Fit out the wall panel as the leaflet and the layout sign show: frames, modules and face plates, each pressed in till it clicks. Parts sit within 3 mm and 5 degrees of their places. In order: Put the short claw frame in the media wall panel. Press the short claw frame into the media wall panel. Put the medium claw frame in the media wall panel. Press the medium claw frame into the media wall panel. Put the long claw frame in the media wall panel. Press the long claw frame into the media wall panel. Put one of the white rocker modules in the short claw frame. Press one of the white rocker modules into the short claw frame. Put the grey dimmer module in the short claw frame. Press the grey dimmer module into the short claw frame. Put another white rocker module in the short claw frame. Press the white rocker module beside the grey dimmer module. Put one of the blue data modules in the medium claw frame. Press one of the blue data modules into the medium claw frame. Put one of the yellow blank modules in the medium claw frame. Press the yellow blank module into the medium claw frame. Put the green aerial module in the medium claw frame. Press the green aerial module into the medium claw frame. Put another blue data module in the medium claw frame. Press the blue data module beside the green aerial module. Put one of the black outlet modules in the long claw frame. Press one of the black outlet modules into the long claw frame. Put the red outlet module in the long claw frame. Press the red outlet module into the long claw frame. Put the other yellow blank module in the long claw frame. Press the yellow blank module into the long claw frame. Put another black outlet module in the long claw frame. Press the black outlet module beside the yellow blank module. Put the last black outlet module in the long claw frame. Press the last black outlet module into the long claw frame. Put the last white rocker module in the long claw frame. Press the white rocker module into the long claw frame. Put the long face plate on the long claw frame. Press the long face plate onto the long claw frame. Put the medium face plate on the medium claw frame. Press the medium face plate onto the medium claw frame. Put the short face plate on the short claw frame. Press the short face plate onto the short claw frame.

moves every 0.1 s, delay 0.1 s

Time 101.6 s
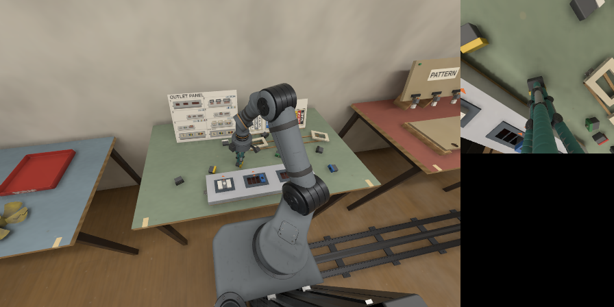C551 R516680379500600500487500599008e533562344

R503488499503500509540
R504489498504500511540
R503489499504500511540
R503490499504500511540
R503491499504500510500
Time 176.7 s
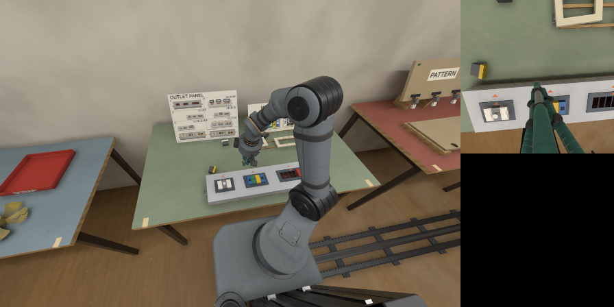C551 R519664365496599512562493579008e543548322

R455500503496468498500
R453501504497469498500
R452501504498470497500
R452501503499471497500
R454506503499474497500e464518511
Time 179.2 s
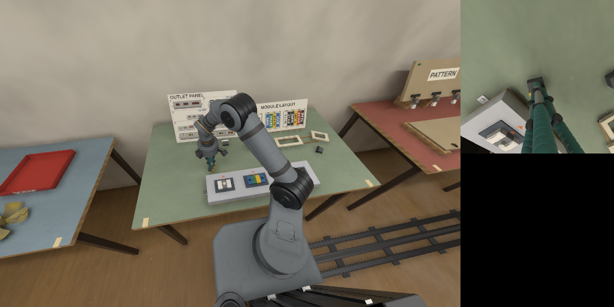C551 R475682372500600500470500595008e506569342

R502486500501500505540
R503488499502500509540
R504489499502500512540
R503489499502500512540
R503490500502500512540
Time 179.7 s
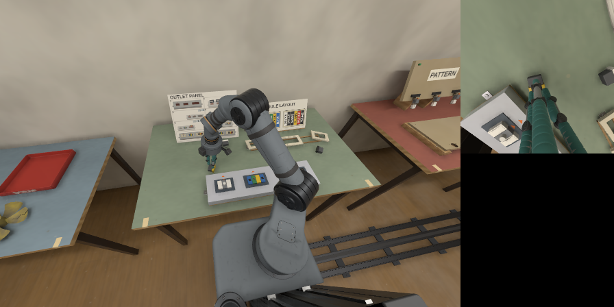C551 R476675372489599503470494595027e515563338

R503491499502500510533
R502494500501500506500
R500498500
hold
hold
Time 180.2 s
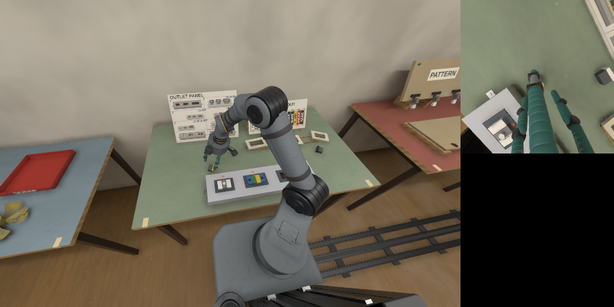C551 R477672372475597506472487595069e524560335

R497511499
R494522499500501500500
R493525500
R494522501
R497513501
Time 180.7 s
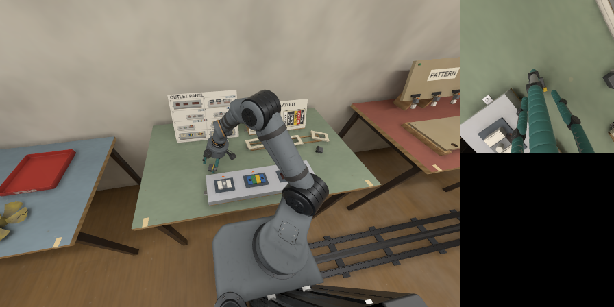C551 R475679372475597506472487595068e521565337

R499504500
hold
R500499500500500500482
hold
R500500500
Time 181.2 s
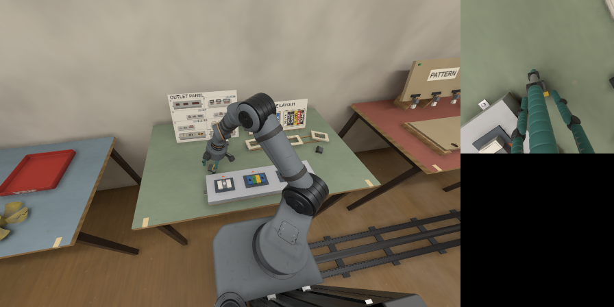C551 R474682372475597506472487595067e519567339

hold
hold
hold
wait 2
R500488500500503500500
R502475501500507499500
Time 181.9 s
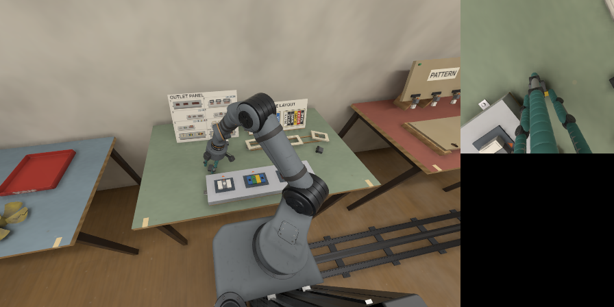C551 R474682372475597506472487595052e519567339

R509467500499516498500
R516466498499525498500
R526470497499531497500
R534478495498533497500
R538486495498535498500
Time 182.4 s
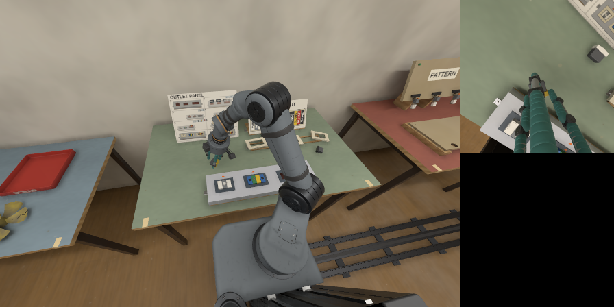C551 R481666371481597513507489599052e525554331

R540492494498536498500
R540495493498537498500
R541498492498538498500
R541500492498538499500e517497491
R540500491499537499500e516498491
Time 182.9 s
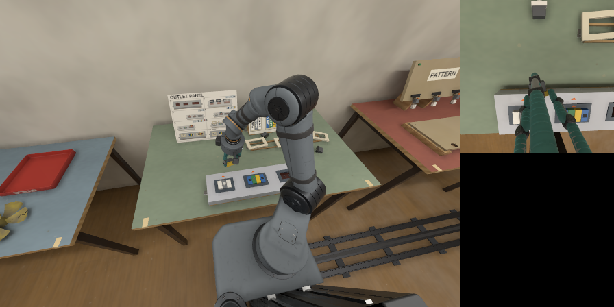C551 R503662367494598518568491573052e535547323

R540500490499538499500e516498491
R539500490500538500500e516497491
R539500489501537500500
R540500488501537499500
R540500487501537498500
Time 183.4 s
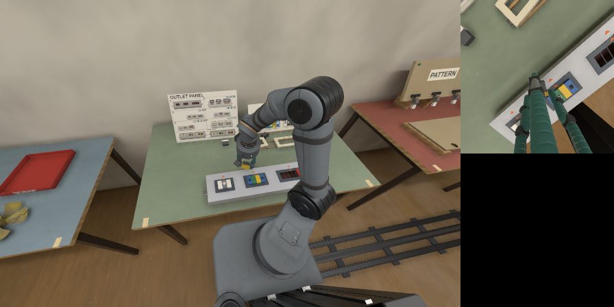C551 R524662362507598517599492511052e544546317

R541500487502537498500
R541500487502535497500
R542500485501535497500
R540503485501532497500
R536507487501528497500
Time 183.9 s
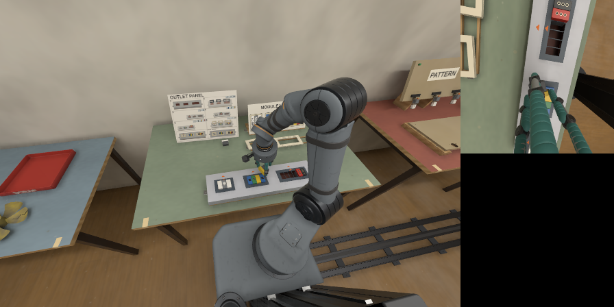C551 R547662354520598510583489445052e552545314

R524513491501520497500
R512516495500512498500
R503511498500505499500
R500504500
hold
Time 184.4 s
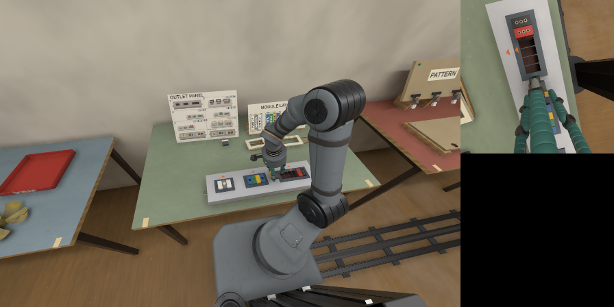C551 R558668349526597503560487421052e553547317

R500500500500500500500
hold
R501506501
R503511501
R506509501
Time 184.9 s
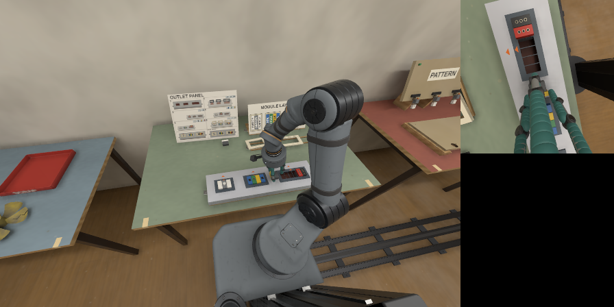C551 R558669350526597504560487421052e553548318

R508502502
R509496502500500499500
R510492502501500497500
R513491502501500496500
R515492503501500496500
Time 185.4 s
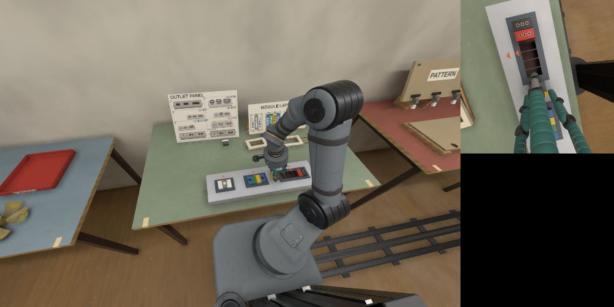C551 R562669350527596504560486421053e555548319

R516496503
R516499503501500496500
R516501503501500495500
R514504502500500496500
hold
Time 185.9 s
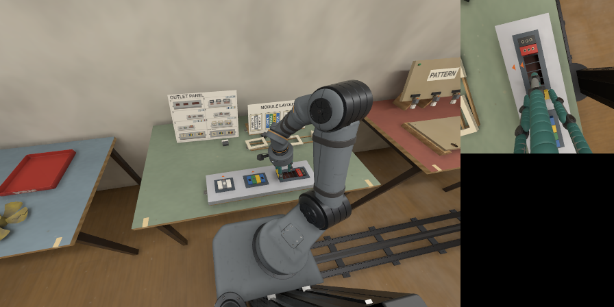C551 R568666351532595505560484421053e557547317

R504502501
hold
hold
R511498502500500498494
R522494504
